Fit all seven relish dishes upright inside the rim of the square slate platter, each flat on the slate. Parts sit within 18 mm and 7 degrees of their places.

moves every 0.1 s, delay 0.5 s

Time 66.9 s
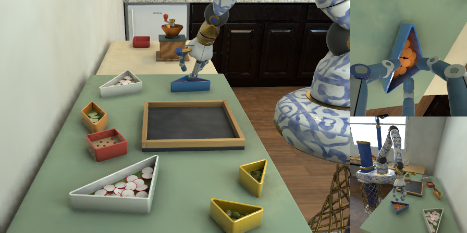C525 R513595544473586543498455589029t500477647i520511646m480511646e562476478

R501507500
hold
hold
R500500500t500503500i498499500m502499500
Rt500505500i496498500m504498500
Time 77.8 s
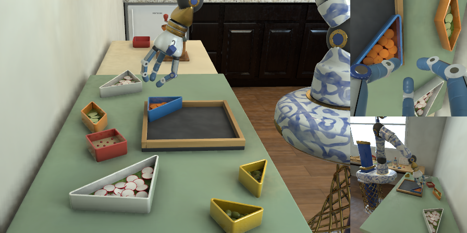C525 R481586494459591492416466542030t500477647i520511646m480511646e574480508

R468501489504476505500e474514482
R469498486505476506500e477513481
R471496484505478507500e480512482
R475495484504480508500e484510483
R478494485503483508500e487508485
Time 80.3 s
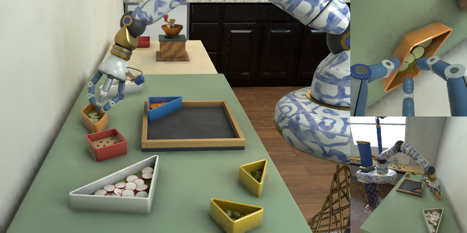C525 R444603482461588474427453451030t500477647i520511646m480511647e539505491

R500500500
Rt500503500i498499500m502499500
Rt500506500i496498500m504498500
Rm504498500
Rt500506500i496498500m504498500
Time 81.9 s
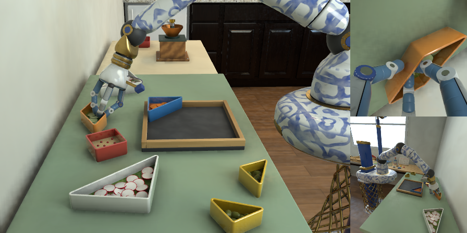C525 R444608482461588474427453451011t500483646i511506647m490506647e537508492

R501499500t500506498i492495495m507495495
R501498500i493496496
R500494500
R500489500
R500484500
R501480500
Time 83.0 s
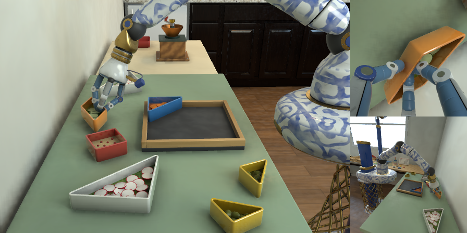C525 R444602482461588474426453451004t500484646i507504646m494503646e539505491

hold
R500499500
hold
R501498500
R502495499
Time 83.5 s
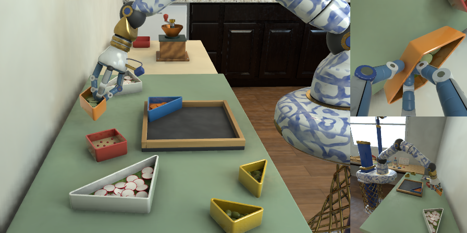C525 R444595482461588474426453451004t500484646i507504646m494503646e541501490

R505492498500501500500
R514493495499504500500
R524496492498507500500
R536495488498511499500
R547493484499514499500
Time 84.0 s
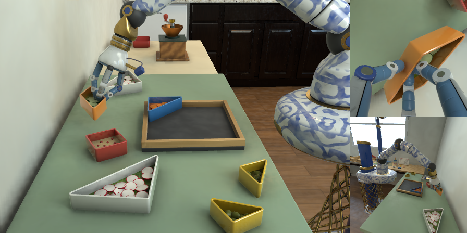C525 R444595482461588474426453451004t500484646i507503646m494503646e541501490

R556492481499516499500
R559493480499517499500
R557496481499517499500
R552499482500515499500
R543501486500512499500
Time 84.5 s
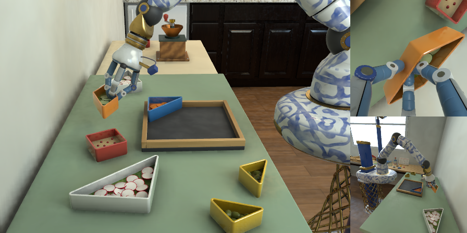C525 R457592477458588478420452463004t500484646i507504646m494503646e548491488

R530503490499508499500
R518505494499505499500
R509505497
R503503499
hold
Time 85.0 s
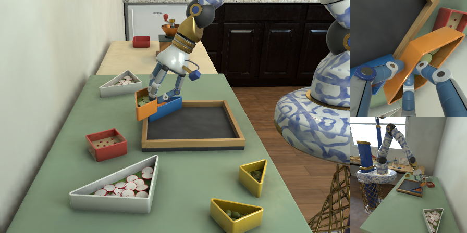C525 R489589467452588492413452491004t500484646i507503646m494503646e571471475

hold
hold
R499504502
R498508504500499500500
R498509504
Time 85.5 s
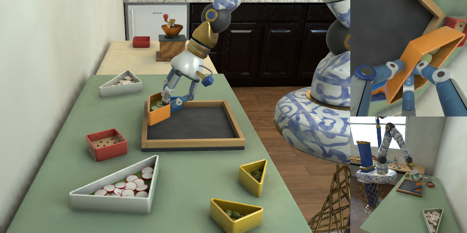C525 R494591466453588493412452495004t500484646i507504646m494503646e572470474

R499508501
R500510500
R500511500
R500511500
R500510500
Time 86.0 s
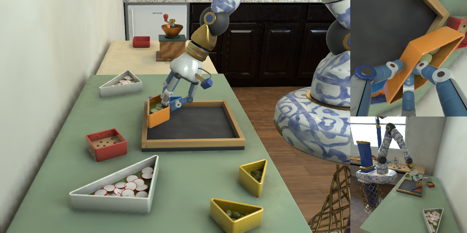C525 R493594467453588493412453494004t500484646i507504646m494503646e570471476

R500509501
R499508501
R499507500
R499504500
R499502501
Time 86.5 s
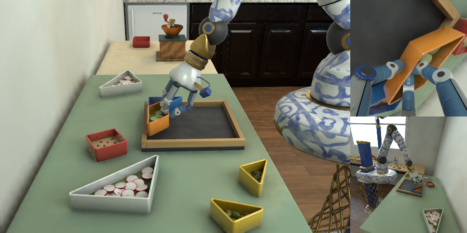C525 R493600467453588493412453494004t500484646i507504646m494503646e565474479

R499501501
hold
R499501501
hold
hold
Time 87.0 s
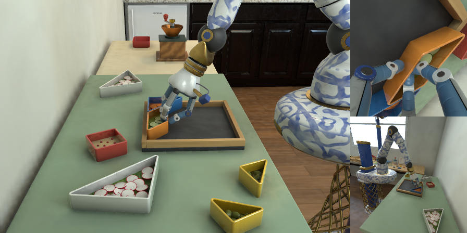C525 R493604467453588493412453494004t500484646i507504646m494503646e561477482

Rt500504498i495497497m504497497
R499501501t500499499i503502499m496502499
Rt500493500i512507500m487507501
Rt500491500i515509500m484509501
Rt500491501
Rt500496501
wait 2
R500498500
R500495500
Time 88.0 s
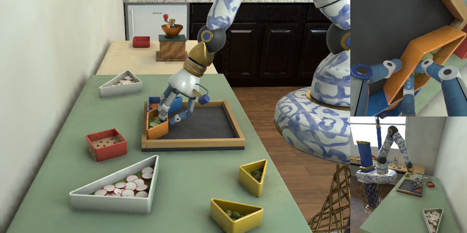C525 R492605467453588493412453494026t500477646i518510646m483510646e561478482

R500489500
R500482500
R501479498500500499500t500505499i496498500m504498500
R503481496
R504485490500498497500t500504500
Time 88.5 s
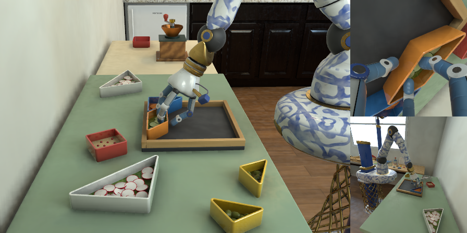C525 R492604467453588493412453494035t500474647i522513646m478513646e561477482

R506491481499496495500t500506498i494496497m507496497
R512493468499494494500t500500501i499499500m501499500
R520491457499492494500i500500501
R526490449498490493500t500498501
R531491445497490491500
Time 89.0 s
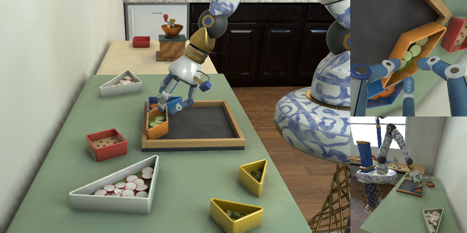C525 R493595466454589493412454494028t500479646i519511646m481511647e568472476

R534497445496489487500
R538505444494487482500e496503486
R539511446492487479500e484508488
R540515449491487477500
R536513458491489480500
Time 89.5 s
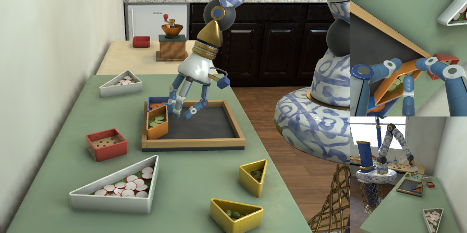C525 R503590444466593485409464482025t500479647i518510647m483510646e575468464

R530508468492491486500
R522504479494494491500
R512502489496497495500
R505501496
hold
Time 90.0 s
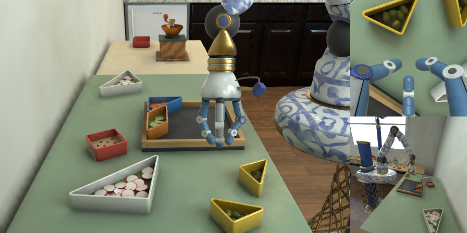C525 R525594415505595470407494463025t500480647i518510647m483510646e572470456

hold
R500500500
hold
R500501498
R501503496
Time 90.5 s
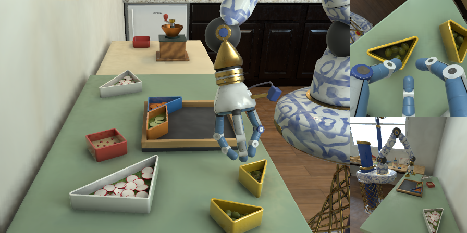C525 R534596407518592464410501457025t500480647i518510647m483510646e566473454

R502508493
R503515490
R502519491
R500520495
R500516498
R500510500
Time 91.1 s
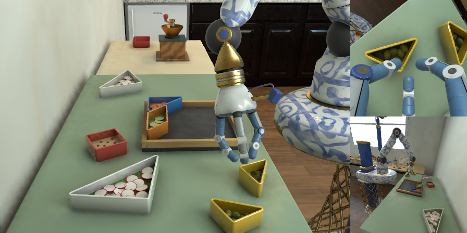C525 R535597405519591464410501457025t500480647i518510647m483510646e566474454

R500505501
hold
hold
Rt500502500i497498500m502499500
Rt500504500i495497500m504498500
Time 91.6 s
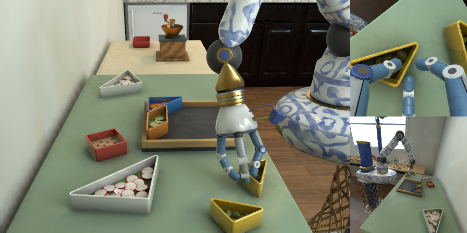C525 R535606402519591464410502457025t500480647i518510647m483510646e559479451

R499501500500500500500
Rt500504500i495497499m504498500
Rt500504501i495497500m504497500
R500501500m504497500
Rt500505500i496498500m504497500
Rt500499500i495497500m504498500
Ri495497500m505498500
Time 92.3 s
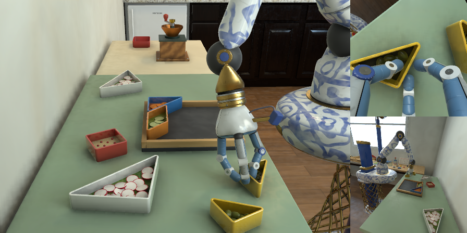C525 R535607402519591464410502457018t500483646i514508647m485509646e558480451

Ri495497500m505497500
Rt500501500i498498499
Rt500512494i485491489m514492490
Rt500523486i472484475m527485476
Rt500530479i465480463m534481464
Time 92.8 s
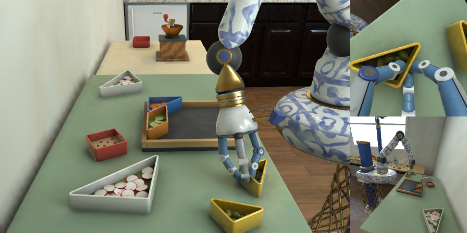C525 R536607402519591464410502457007t500486647i509505647m491505647e558479451

Rt500529481i466481465m533482466
R499499500
R499498500t500525484i469482470m530483471
R500494500t500520489i474485478m524486479
R501489501t500519489i475485478
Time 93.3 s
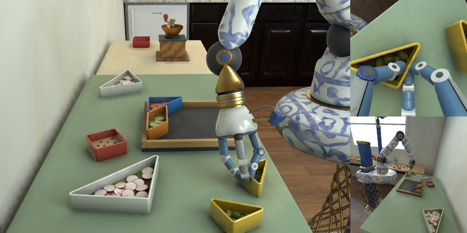C525 R536607402519591464410502457000t500488645i505503646m495502646e558480451

R501485501
R500482500
R500480500t500523486i472484474m527484475
R501481500t500525484i469482470m530483471
R501486500t500528481i466481466m532481467
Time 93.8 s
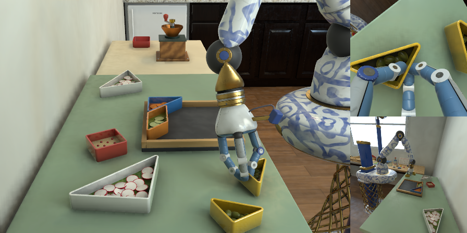C525 R535605402519591464410502457000t500488645i505503646m495503646e559479451

R500491500
R499495500
R500498500
hold
hold
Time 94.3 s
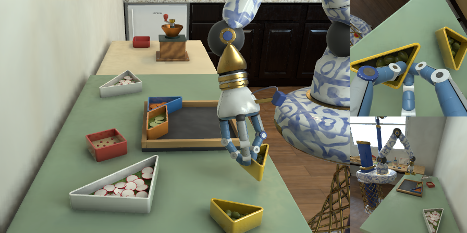C525 R535596402519591464410501457000t500488645i505503646m495503646e566474453

R499499502500502499500
R498499504500504499500
R494499508500509500500
R488499513501516500500
R480499521501525500500
R474498527500532500500
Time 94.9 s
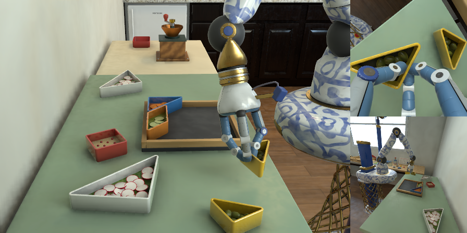C525 R535594402519591464410501457000t500488645i505503646m495503646e567473453

R474498533500537500500
R477498537500539500500
R477497539500541500500
R478497539500541499500
R479496539500541499500
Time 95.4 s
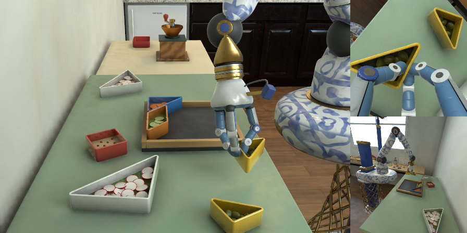C525 R530594408509592461402502481000t500488645i505503646m495503646e569472456

R481495538501540500500
R483495538501540500500
R486495538500540500500
R488496538500541499500
R490497537500540499500
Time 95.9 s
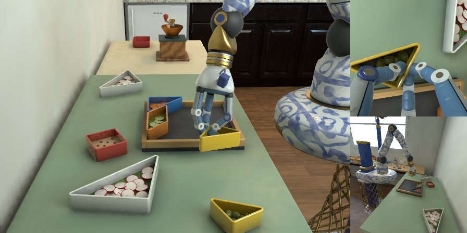C525 R514593431478592467420503560000t500488645i505503646m495503646e575468462

R490500537501541499500e499508461
R490502538501541499500e493514453
R493502535501538499500e491518453
R497503533501535499500e489521455
R501502526501527500500e491520463
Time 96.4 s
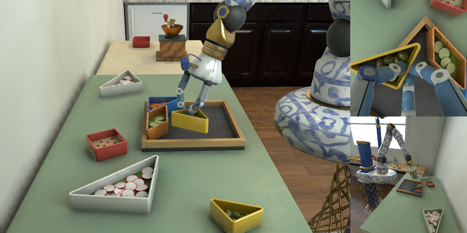C525 R506590451462592489478502597000t500488645i505503646m495503646e579467458

R503502519501520500500e494515473
R504502511501512500500
R504502505501506500500
R502501502
hold
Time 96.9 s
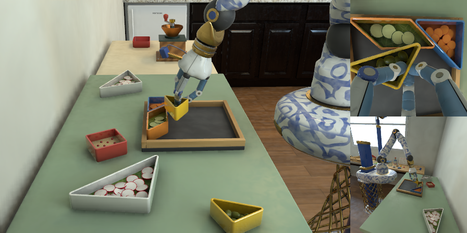C525 R502590472465592518550502587000t500488645i505503646m495503646e576474437

hold
hold
R500501500501500500500
R500504501503499499500
R500506501
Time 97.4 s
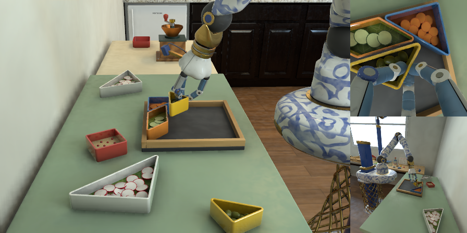C525 R504591478469592526567501574000t500488645i505503646m495503646e574478429

R501508501
R501510501
R500511500
R500511499
R500510500
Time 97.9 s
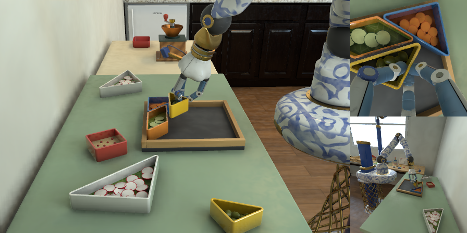C525 R504592478470591528566499575000t500488645i505503646m495503646e573480428

R500509500
R499509500
R499507500
R499504500
R499502500
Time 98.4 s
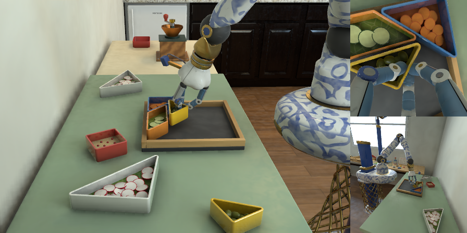C525 R504599478470591528566498575000t500488645i505503646m495503646e568481429

R499502500
hold
hold
Rt500521487i473484476m526485477
R500501500500501500500t500507497i490494494m510494494
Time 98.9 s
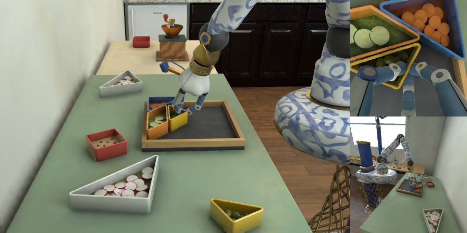C525 R503602478470591528566498575000t500488645i504503646m495503646e565483431

Rt500499500i501500500m499500500
R500500500500500500500t500499500i501500500m499500500
Rt500498499i501500499m499500499
Rt500498499i501500499m499500499
Rt500494500i506503499m494503499
Rt500491501i509505500m491505500
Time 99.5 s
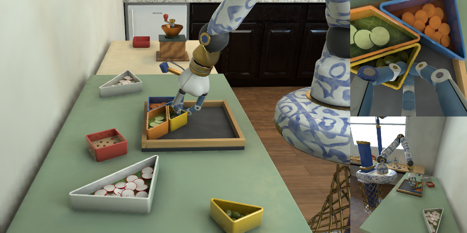C525 R503602478470591528566499575000t500488645i505503646m495503646e565483431

R500500500t500490502i509505501
Rt500491502m494503501
Rt500493502
R500498500t500494502
R500495500
